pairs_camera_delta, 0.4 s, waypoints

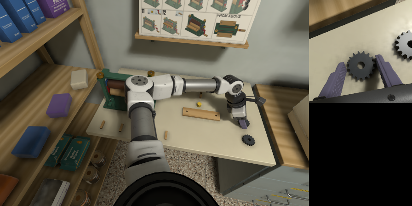R 413 82 702, 52 68 51, -34 72 -61, 54. Base. Head 10 50. Camera 605, 0 -65 -76

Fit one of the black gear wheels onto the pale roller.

position x=+0 y=+0 z=+0 rotation rx=-0.1 ry=+0.0 rz=+0.0 grip=-20 | base forward=+0 left=+0 turn_left=+0.0 | head pan=-0.1 tilt=+0.0
